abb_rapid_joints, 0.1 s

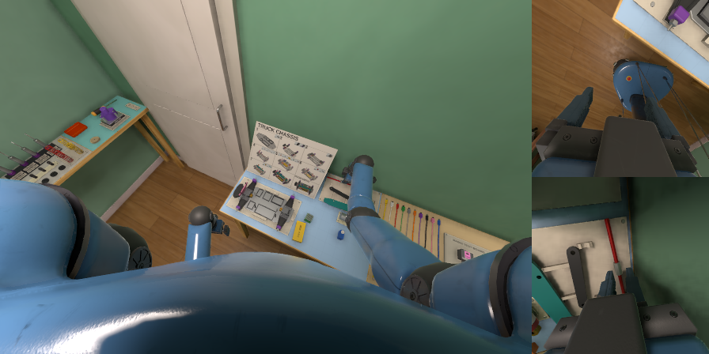R joints 17 29 52 0 -69 -91, 614 -379 872, 19 -6 -98, 94 -28 20, 22. L joints 11 -29 122 0 -93 -11, 255 250 904, 0 0 -100, 0 -100 0, 94. Torso joints 818. Base. Camera 96 7 1727, 49 5 -87, 11 -99 0
T_ROB_R: MoveAbsJ [17.0,28.6,51.6,0.1,-68.5,-90.6], vmax, fine, tool0;
T_ROB_R: g_MoveTo 21.6;
T_ROB_L: MoveAbsJ [11.1,-28.6,121.9,0.0,-93.2,-11.1], vmax, fine, tool0;
T_ROB_L: g_MoveTo 94.0;
Set_torso [818.0];
Set_base [0.0,0.0,0.0];

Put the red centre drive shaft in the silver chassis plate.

T_ROB_R: MoveAbsJ [16.9,28.7,51.1,0.1,-68.1,-90.4], vmax, fine, tool0;
T_ROB_L: MoveAbsJ [11.0,-28.6,121.9,0.0,-93.2,-11.0], vmax, fine, tool0;
Set_base [-0.1,-0.2,0.0];
